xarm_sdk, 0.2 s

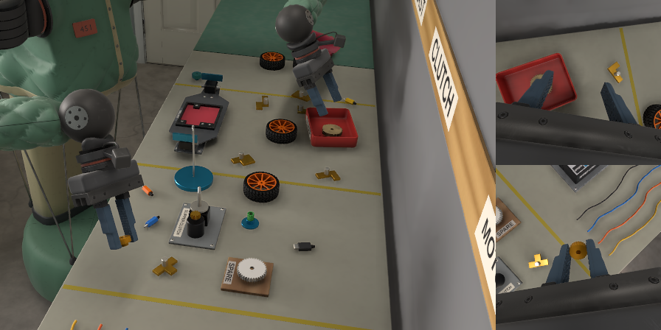R 842 -518 988, 51 -18 -84, -2 -98 20, 24. L 834 141 969, 54 8 -84, 14 -99 0, 73. Camera 1422 -959 1646, -49 65 -58, 78 62 4
right.set_servo_cartesian([842.3, -518.3, 988.2, 166.3, -30.4, 6.2])
right.set_gripper_position(189)
left.set_servo_cartesian([834.5, 141.2, 969.4, -179.7, -32.8, 7.8])
left.set_gripper_position(566)

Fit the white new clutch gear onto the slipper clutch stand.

right.set_servo_cartesian([842.7, -518.3, 989.4, 166.2, -30.5, 6.2])
right.set_gripper_position(151)
left.set_servo_cartesian([847.6, 86.7, 976.7, -180.1, -32.9, 3.1])
